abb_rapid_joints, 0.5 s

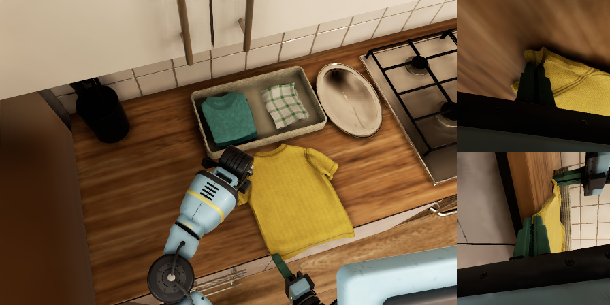R joints 61 -10 -80 112 -33 -84 -36, 391 198 911, 86 43 -26, 23 12 96, 2. L joints 132 44 -103 80 -81 87 -94, 594 311 924, -1 0 -100, 78 -63 -1, 3. Torso joints 366. Base. Camera 248 345 1944, 42 -2 -91, -3 -100 1
T_ROB_R: MoveAbsJ [60.7,-10.2,-80.4,112.0,-33.2,-84.3,-36.2], vmax, fine, tool0;
T_ROB_R: g_MoveTo 2.5;
T_ROB_L: MoveAbsJ [131.9,43.9,-103.0,79.9,-80.6,87.4,-94.1], vmax, fine, tool0;
T_ROB_L: g_MoveTo 3.4;
Set_torso [366.1];
Set_base [0.0,0.0,0.0];

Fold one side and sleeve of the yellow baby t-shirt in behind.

T_ROB_R: MoveAbsJ [60.8,-10.1,-80.3,111.9,-33.1,-84.1,-36.2], vmax, fine, tool0;
T_ROB_R: g_MoveTo 0.3;
T_ROB_L: MoveAbsJ [131.3,43.5,-102.9,79.2,-80.6,86.8,-94.5], vmax, fine, tool0;
T_ROB_L: g_MoveTo 2.3;
Set_base [0.0,-0.1,0.0];
